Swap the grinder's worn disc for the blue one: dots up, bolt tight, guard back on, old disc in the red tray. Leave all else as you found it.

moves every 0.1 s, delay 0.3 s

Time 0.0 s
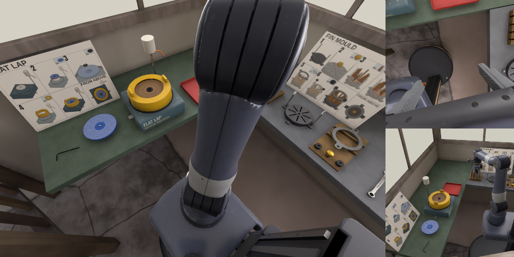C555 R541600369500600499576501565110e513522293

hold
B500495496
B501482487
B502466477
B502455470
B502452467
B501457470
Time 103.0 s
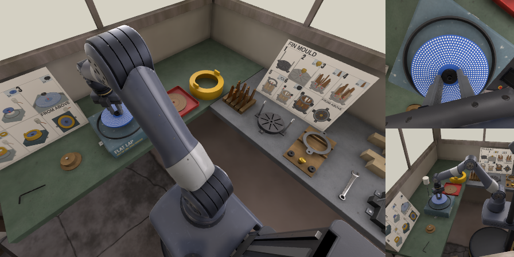C555 R415645371501600500597499476030e467545321

R501500500500559501500
R501500500500559500500
R501500500500558500500
R501500500500558500500
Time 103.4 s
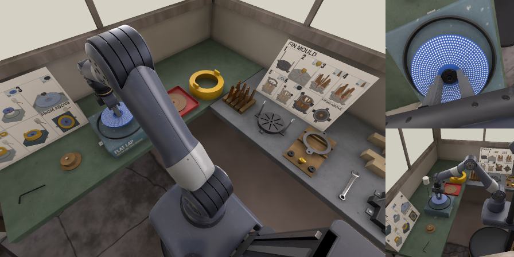C555 R414645371500600499542499409030e467545321

R501500500500555500500
R501500500500534500500
R501500500500511500500
hold
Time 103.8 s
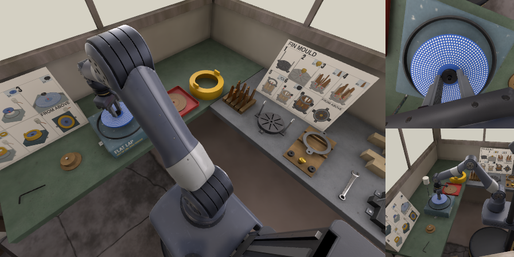C555 R414645371500600500457500410030e467545321

hold
R501499500500500500510
R501499500500500500509
hold
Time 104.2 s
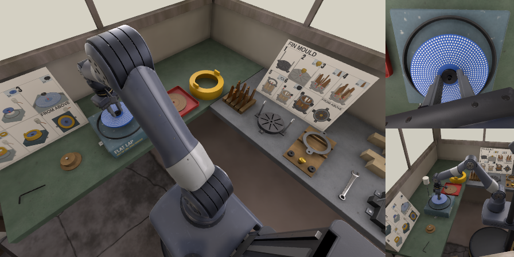C555 R414645371500600500448500414030e467545321

hold
R501500499500496500500
R501500499501475500500
R501499500501453500500
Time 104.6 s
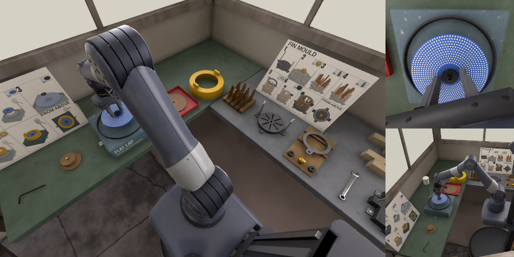C555 R414645371500600500448500414039e467545321

R501498500500443500500
R501499500500442500500
R501500499500442500500
R501500499500441500500
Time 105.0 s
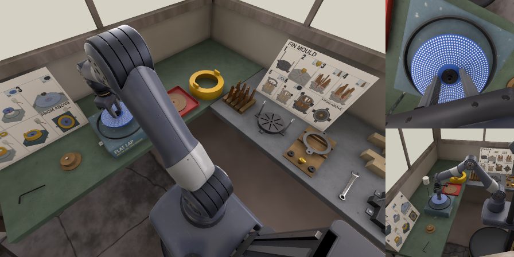C555 R414645371500600500494500400039e467544321

R501499500500440500500
R501499500500441500500
R501499500501441500500
R501499499501442500500
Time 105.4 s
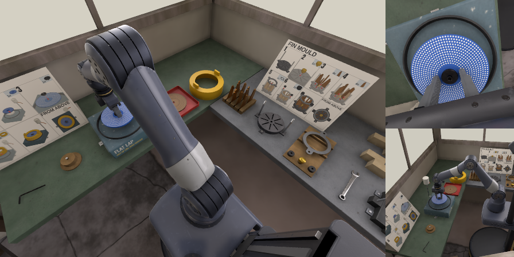C555 R414646371500600500581500442039e467545321

R501499499500441499500
R501499500500440499500
R501500500500440500500
R501499500500442500500
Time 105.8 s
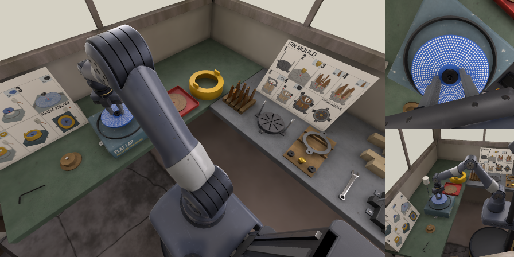C555 R414645371500600500599500515039e467544321

R501499500501442500500
R501499499501442500500
R501499499500441500500
R501500500500441500500
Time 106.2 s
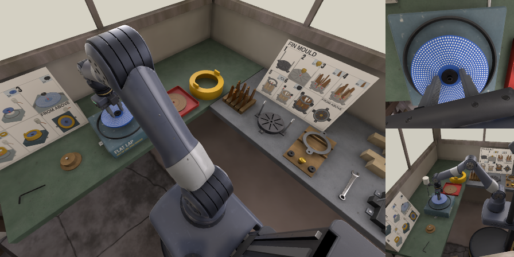C555 R414645371500600500549500587039e467545321

R501500500501441500500
R501499499501441500500
R501499499500441499500
R501499500500440499500
